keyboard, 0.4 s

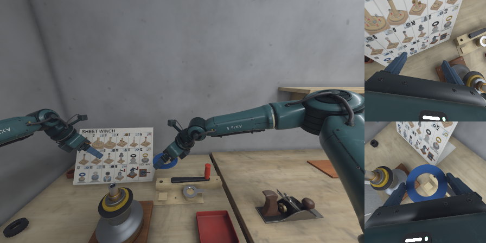R -71 312 427, -58 76 30, 46 0 89, 103. L -390 305 460, 28 86 42, 85 -2 -53, 88. Base. Head -18 19. Camera 542, 0 33 94, 100 0 0

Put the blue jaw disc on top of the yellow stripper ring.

R> a73 r25 s47 q2 x10
